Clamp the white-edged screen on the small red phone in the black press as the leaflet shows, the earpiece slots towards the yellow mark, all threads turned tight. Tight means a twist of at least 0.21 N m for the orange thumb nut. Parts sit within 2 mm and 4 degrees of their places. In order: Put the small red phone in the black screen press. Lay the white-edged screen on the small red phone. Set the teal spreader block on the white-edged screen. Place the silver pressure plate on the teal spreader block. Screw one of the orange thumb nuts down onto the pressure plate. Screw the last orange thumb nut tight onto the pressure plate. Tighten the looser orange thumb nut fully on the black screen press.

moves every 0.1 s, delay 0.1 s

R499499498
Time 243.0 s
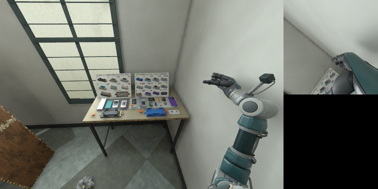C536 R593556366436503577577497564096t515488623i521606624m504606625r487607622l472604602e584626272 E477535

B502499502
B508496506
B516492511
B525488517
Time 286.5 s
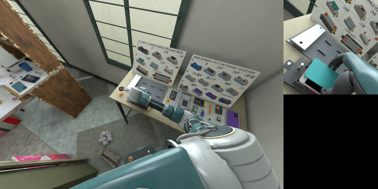C558 R499658345500600500541500591055t516512624i524582626m506581625r490542556l478542551e563624286 E482557

hold
hold
hold
R499500499
R499503500500499500500
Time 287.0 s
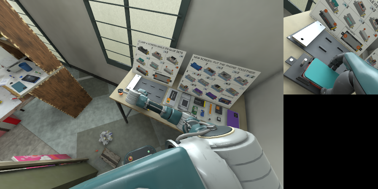C558 R498660343500600500544500590055t516512624i524582626m506581625r490542556l478542551e561625285 E482557

R499505500
R500505499
R500504499
R499505499
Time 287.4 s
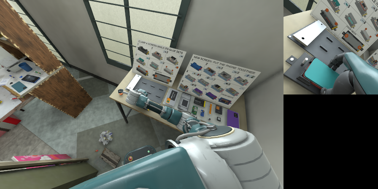C558 R498662343500600500543500590055t516512624i524582626m506581625r490542556l478542551e562626285 E482557

R499504499
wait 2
Rt500505500i499498500m500498500
Rt499500500i500499500m500499500
Rt500499500i500501500m500501500
Rt500498500i500502500m500502500
Rt500498500i500503500m500503500
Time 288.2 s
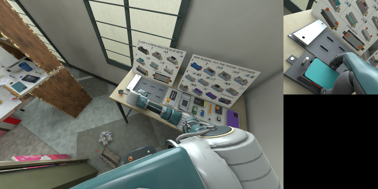C558 R498663343500600500543500590057t516510624i524582626m506582625r490542556l478542551e561626285 E482557

Rt500497500i500503500m500503500
Rt500494500i500506500m500506500r500500503l500499501
Rt500495500r500499504l500498505
Ri500503500r500497505l500499504
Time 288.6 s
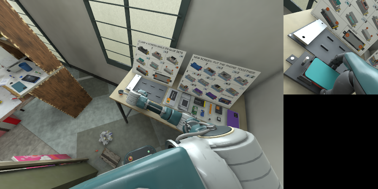C558 R498664343500600500543500590064t516507624i524586626m506586625r490542557l478541551e561626284 E482557

Rr500499505l500499503
R499491499r500499505l500500502e502496505
R499477501r500501503e501494510
R498472505500496500500r500500502l501500502
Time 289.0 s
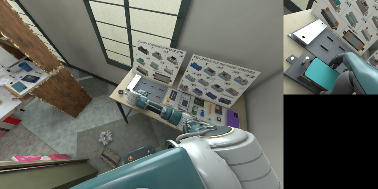C558 R498663343500600500543500590070t516504624i524589626m506589625r490540563l478540556e562625285 E482557

R497481510500488500500r500500502
R496492514500483500500l500500502
R495498516500481500500l500500502
R494500517500481500500
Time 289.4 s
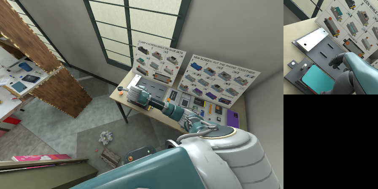C558 R497655347500600500530500595070t516504624i524589626m506589625r490540566l479540558e564622290 E482557

R494500517500480500500
R495499518500480500500
R495499517500481501500
R495499518501481501500
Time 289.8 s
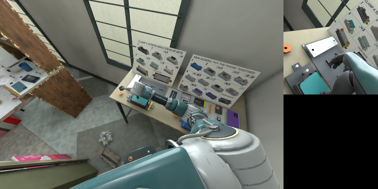C558 R495655355501600499502501600070t516504624i524589626m506589625r490540566l478540560e568618294 E482557

R494500517501481500500e509486512
R494500517500481500500
R494500517500481500500
R495500518500480501500
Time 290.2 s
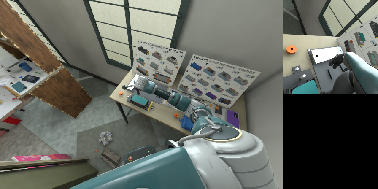C558 R492655362501600500475500597070t516504624i524589626m506589625r490540566l478540560e571613299 E482557

R495499518500480501500
R495499518500481500500
R494499517500481500500
R494500517500481500500
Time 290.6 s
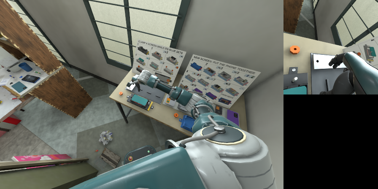C558 R490655370501600499449501586070t516504624i524589626m506589625r490540566l478540560e571607304 E482557

R495500517500481501500
R495501518500481501500
R495502518501481500500
R494505521501482500500
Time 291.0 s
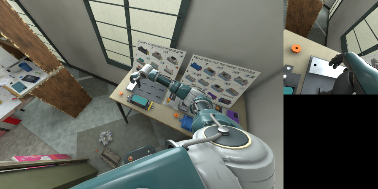C558 R488655378500600499428501569070t516504624i524589626m506589625r490540566l478540560e569603309 E482557

R492509526501484500500
R492513527500487500500
R493513524501489500500
R495509515501492500500
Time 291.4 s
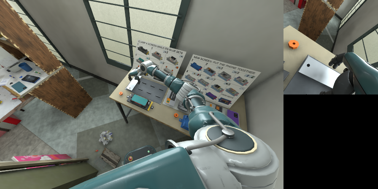C558 R485659388500600499414501551070t516504624i524589626m506589625r490540566l478540560e558600315 E482557

R498503506
hold
hold
hold
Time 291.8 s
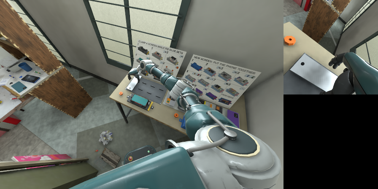C558 R484662392500600500410500545070t516504624i524589626m506589625r490540566l478540560e552599317 E482557

R499500498
hold
R499499497
hold
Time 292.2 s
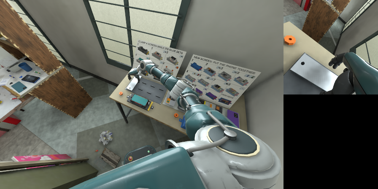C558 R484662392500600500411500545070t516504624i524589626m506589625r490540566l478540560e552599317 E482557

hold
hold
R498506498
R497513498
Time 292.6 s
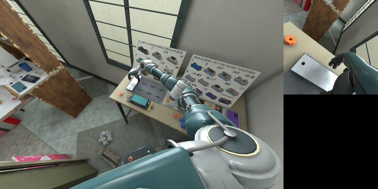C558 R484662392500600500411500545070t516504624i524589626m506589625r490540566l478540560e552599317 E482557

R498515497
R499511498
hold
R499501499
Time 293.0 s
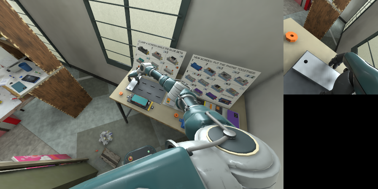C558 R483668392500600500411500545070t516504624i524589626m506589625r490540566l478540560e550601316 E482557

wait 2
R500499498
hold
Rt499506500i500495500m500494500
Rt499512500i500490500m500489500
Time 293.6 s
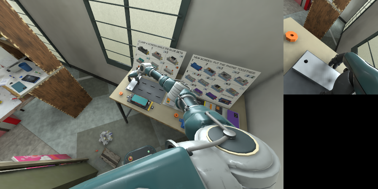C558 R483668392500600500411500545070t516504624i524589626m506589625r490540566l478540560e549601316 E482557

Rt500513500i500489500m500488500
Rt500503500i500499500m500499500
Rt501509499i500497499m500496499r500500498l500500499
Rt501520497i499493499m500492498r500500497l500500497
Rt502526496i499489499m500488498l501500497
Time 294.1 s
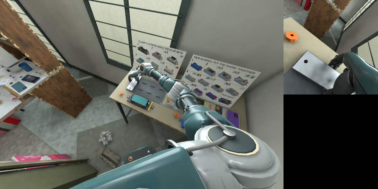C558 R483668392500600500411500545055t515512624i524582626m506582625r490540566l478540559e549601316 E482557

Ri499489499m500488497r500500497
Rt502526495i499486498m500485497r500500497l501501498
Rl500500498
R499498499r500500497l500500498
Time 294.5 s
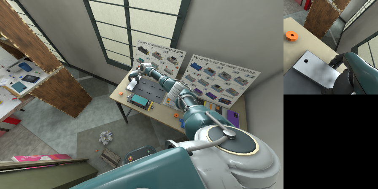C558 R483668392500600500411500545052t515514624i524581625m507581625r490540562l479540556e549601316 E482557

R499496499r500500497l500500498
R500488497500502500500
R500476495500505500500t501527495i499487499r500501497l500501498
R502469490500509500500
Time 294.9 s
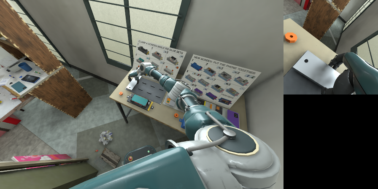C558 R484665391500600500411500546052t515513624i524581625m507581625r491540559l479540553e550601316 E482557

R504468484500514500500
R506476480500518500500r499501499l500501498e530497493
R505485480500519500500e523500492
R505493481500519500500e516504492
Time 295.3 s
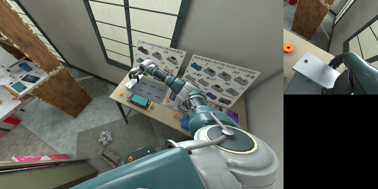C558 R486655386500600500423500564052t515513624i524581625m507581625r490541557l478541551e562600314 E482557

R505497481500519500500r500502499
R506498481500519500500
R507498479500519500500
R507499478500519500500
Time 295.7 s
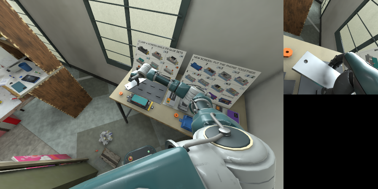C558 R488653378500600500443500582052t515513624i524581625m507581625r490543556l478542550e568602310 E482557

R507499478500519500500
R507499479500518500500
R507498479499518500500
R507499479499519500500
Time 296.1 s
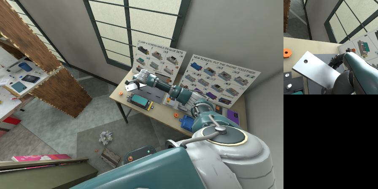C558 R492653370500600500466500594052t515513624i524581625m507581625r490543556l478542550e571607304 E482557

R507498479500519500500
R507499479500519500500
R507498479500519500500e498508492
R507498479500519499500e497508493
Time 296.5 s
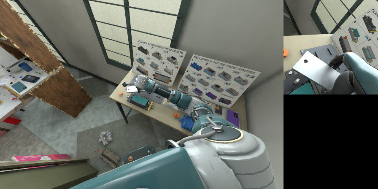C558 R495653362499600500493500600052t515513624i524581625m507581625r490543556l478542550e572611300 E482557

R507499479500518499500e495509493
R506500479500518499500t503527494e493510492
R505500479500519500500e491510492
R501500478500518500500
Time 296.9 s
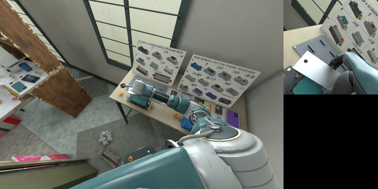C558 R499653354500600500520500598052t515513624i524581626m507581625r490543556l478542550e570615296 E482557

R499501476499516500500
R496501477499513499500
R494502480500511499500
R494502486500507500500
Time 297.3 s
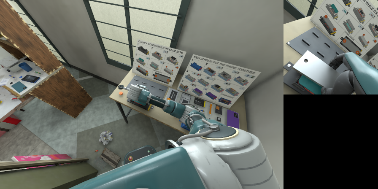C558 R498654345500600500541500591052t516514624i524581626m507581625r490543556l478542550e565620293 E482557

R496500492500503500500
R499499497
hold
hold
hold
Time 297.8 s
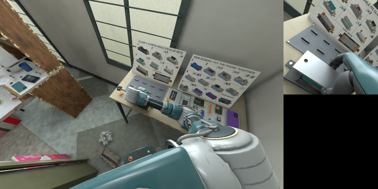C558 R497655343500600500545500589052t516514624i524581626m507581625r490543556l478542550e563622291 E482557

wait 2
R500498499
Rt501526495
hold
R499499499
hold
R499501499500499500500
R499503499
R500505499
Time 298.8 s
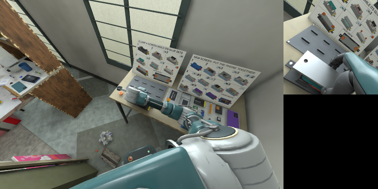C558 R497655343500600500544500590052t516514624i524581626m507581625r490543556l478542550e563622291 E482557

R500505499
R500504499
R499504499
R499504499
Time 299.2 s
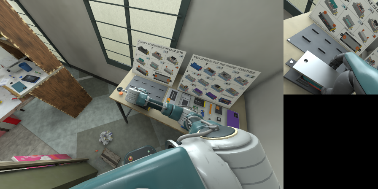C558 R497658343500600500544500590052t516514624i524581626m507581625r490543556l478542550e563622290 E482557

R499505498
R499504499
R499504499
R499504499
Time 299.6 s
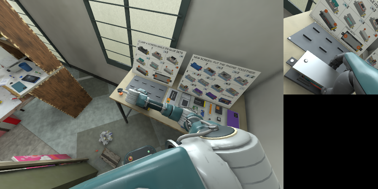C558 R497660343500600500544500590052t516514624i524581626m507581625r490543556l478542550e563622290 E482557

R500504498
R500502498
R500500499
hold
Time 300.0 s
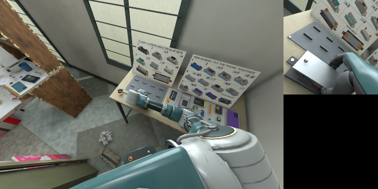C558 R497662343500600500544500590052t516514624i524581626m507581625r490543556l478542550e563623289 E482557

hold
R499500499t500514498i500493499m499493498
Rt501500500i500500501m500499500
Rt500499500i500501500m500501500
Rt500499500i500502500m500502500
Rt500499500i500502500m500502500
Rt500498500i500503500m500503500
Rt500493500i500506500m500506500r500498504l500499503
Rt500495500i500504500m500504500r500499503
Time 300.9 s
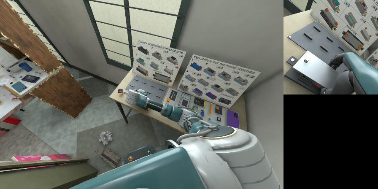C558 R497662343500600500544500590059t515510624i524584626m506584625r490543556l478542550e563623289 E482557

Ri500502500m500502500r500498507l501498506
Rr500500504l500499503
R500495498r500500504
R500486498t500501500r500500502l500500502
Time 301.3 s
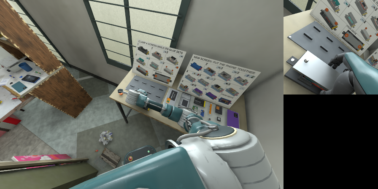C558 R497662343500600500544500590067t515506624i524588626m507588625r490541562l478540556e563623289 E482557

R499478499r500500502e501494509
R499474499
R499479499r500500502l500500502
R500490499r500499501
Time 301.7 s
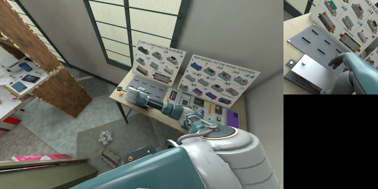C558 R497655343500600500544500590067t515506624i524588626m507588625r490541564l478540558e563621292 E482557

R500497499r500499501
Rl501500501
hold
Rt499499500i499500500m500499500
Rt500495500i498505500m499487496
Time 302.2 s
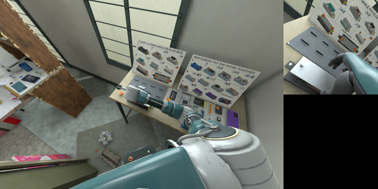C558 R497652343500600500544500590066t515506624i524588626m507588625r490540566l479540560e563621292 E482557

Rt500489501i495512500m498466480
Rt500485499i494516498m499460462
Rt500487498i493512497m501471459l500499500
Rt500492498i496506498
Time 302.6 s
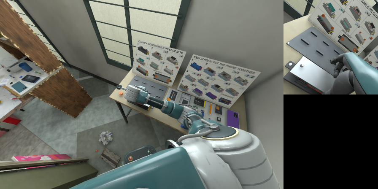C558 R497652343500600500544500590067t515494625i519602625m505549597r490540566l479540560e563621292 E482557

hold
Rm500499494
Rm500500495
hold
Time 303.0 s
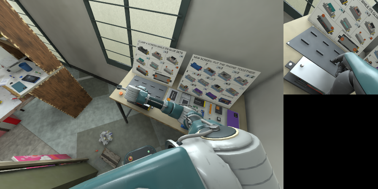C558 R497652343500600500544500590072t515488623i516606624m506543577r490540566l479539560e563621292 E482557

R498500499500498500500t500503501i499491502
R493499502500491500500t500509502i499485502
R488499504500485500500t500511501i500484501
R485499505500482500500t500512501i500488500
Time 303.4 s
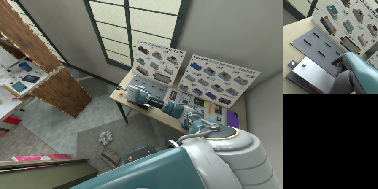C558 R496652344500600500537500593061t515493625i515594626m506543574r490540566l479539560e563620293 E482557

R485500505500481500500t500510500i500490500
R485499506500481500500t500510500i500488500
R485499506501481500500t500510500i500495500
R485499505501481500500t500510500i500495500
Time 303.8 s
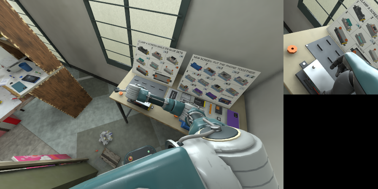C558 R490652347500600499511501599040t515506625i515580626m506543574r490540566l479539560e565618296 E482557

R485499505500482500500t500509500e506491509
R486499505500482501500t500501500i500494500m500500499e505490510
R486500505500481500500t500509499i501486498m500500497r500500498l500501498
R485499505500481500500t500502500i500499500m501500500r500500501l500501500
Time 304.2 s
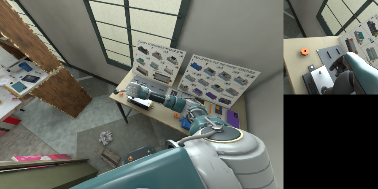C558 R484652349500600500484500599030t515514625i515575626m506543574r490540566l479539560e566614299 E482557

R485499505500481500500t500507499i500496499m500500501r499500500
R485499506500482501500t500499500i500507501r500500501l500500501
R486499506500482501500i500504500
R486499506500482501500
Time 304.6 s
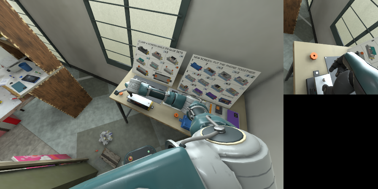C558 R478652352500600500459500591024t515519624i516573625m506543574r490540566l478540559e566611303 E482557

R486500505500481500500
R485500505500481500500t500499500
R485500505500481500500
R486501505500482500500
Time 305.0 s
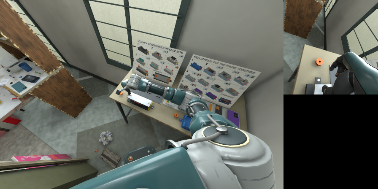C558 R472652355501600500436501577027t515518624i515576625m506543574r490540566l478539559e565608307 E482557

R486503505500482500500
R483507507500482501500
R479512509500482501500
R477518509501484500500
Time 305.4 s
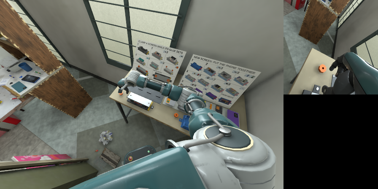C558 R465654358500600499418501558027t515517624i515576625m506543574r490540566l478539559e561605311 E482557

R478521509501487500500
R481520507500490500500e478498506
R486515506500493501500
R493508503501496501500
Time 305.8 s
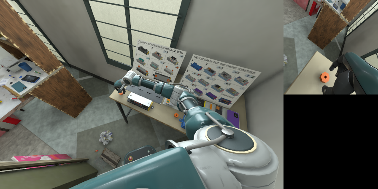C558 R457662361501600500409501542027t515517624i515576625m506543574r490540566l478539559e552604314 E482557

hold
R500500498
hold
R499501499500499499500
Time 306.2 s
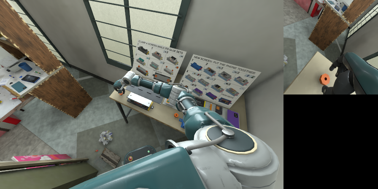C558 R456664362500600500408500540027t515517624i515576625m506543574r490540566l478539559e550604314 E482557

R500507499500495499500
R501513500500493500500
R501514499500495500500
R500511499500498500500
